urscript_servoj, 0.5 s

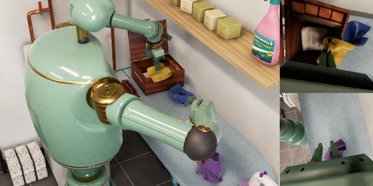R joints 105 67 -122 128 -106 52 -51, 373 -208 1008, 13 43 -89, 99 3 15, 26. L joints 78 57 -83 104 105 -97 74, 474 299 998, 11 -1 -99, -4 -100 1, 3. Torso joints 403. Base. Camera -268 -1173 2016, 33 75 -58, 91 -41 -1
servoj([1.8365, 1.1730, -2.1237, 2.2293, -1.8489, 0.9092, -0.8887]) # right
rq_move(195) # right
servoj([1.3596, 1.0013, -1.4466, 1.8135, 1.8360, -1.6933, 1.2960]) # left
rq_move(249) # left
set_torso([0.403])
set_base([0.000, 0.000, 0.0000])

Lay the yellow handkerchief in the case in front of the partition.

servoj([1.3258, 0.9605, -1.4684, 1.6443, 1.8665, -1.7193, 1.1905]) # left
rq_move(255) # left
